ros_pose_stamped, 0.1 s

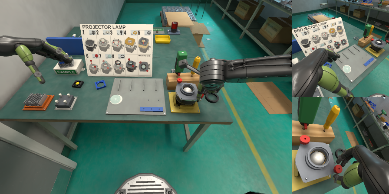R 462 -254 121, 0 0 -100, 74 -68 0, 29, tips 15 25 124, 24 69 125, 6 69 125, -10 40 64, -22 39 57. L 440 293 287, -21 -54 -82, -93 36 1, 96, tips 15 12 123, 21 -106 124, 4 -106 125, -13 -107 122, -28 -104 102. Base. Head -1 51. Camera 99 0 554, 63 -1 -78, -2 -100 0
right_pose: {position: {x: 0.4619, y: -0.2539, z: 0.1211}, orientation: {x: 0.916, y: 0.401, z: -0.001, w: 0.001}}
right_gripper: {position: 0.0287}
right_thumb: {thumb_x: 0.0149, thumb_y: 0.0251, thumb_z: 0.1240}
right_index: {index_x: 0.0238, index_y: 0.0690, index_z: 0.1253}
right_middle: {middle_x: 0.0056, middle_y: 0.0687, middle_z: 0.1246}
right_ring: {ring_x: -0.0102, ring_y: 0.0401, ring_z: 0.0637}
right_little: {little_x: -0.0217, little_y: 0.0394, little_z: 0.0572}
left_pose: {position: {x: 0.4401, y: 0.2926, z: 0.2874}, orientation: {x: 0.539, y: -0.786, z: 0.168, w: 0.252}}
left_gripper: {position: 0.0960}
left_thumb: {thumb_x: 0.0150, thumb_y: 0.0120, thumb_z: 0.1231}
left_index: {index_x: 0.0211, index_y: -0.1057, index_z: 0.1242}
left_middle: {middle_x: 0.0040, middle_y: -0.1062, middle_z: 0.1253}
left_ring: {ring_x: -0.0126, ring_y: -0.1069, ring_z: 0.1215}
left_little: {little_x: -0.0281, little_y: -0.1044, little_z: 0.1022}
base: {forward: 0.0000, left: 0.0000, turn_left: 0.000}
head: {pan: -0.015, tilt: 0.887}

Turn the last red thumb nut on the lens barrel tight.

right_pose: {position: {x: 0.4627, y: -0.2555, z: 0.1212}, orientation: {x: 0.792, y: 0.611, z: -0.001, w: 0.001}}
right_gripper: {position: 0.0289}
right_thumb: {thumb_x: 0.0150, thumb_y: 0.0248, thumb_z: 0.1240}
right_index: {index_x: 0.0237, index_y: 0.0683, index_z: 0.1253}
right_middle: {middle_x: 0.0066, middle_y: 0.0697, middle_z: 0.1256}
right_ring: {ring_x: -0.0103, ring_y: 0.0407, ring_z: 0.0662}
right_little: {little_x: -0.0216, little_y: 0.0402, little_z: 0.0587}
left_pose: {position: {x: 0.4400, y: 0.2922, z: 0.2876}, orientation: {x: 0.540, y: -0.786, z: 0.168, w: 0.252}}
base: {forward: 0.0001, left: 0.0001, turn_left: 0.000}
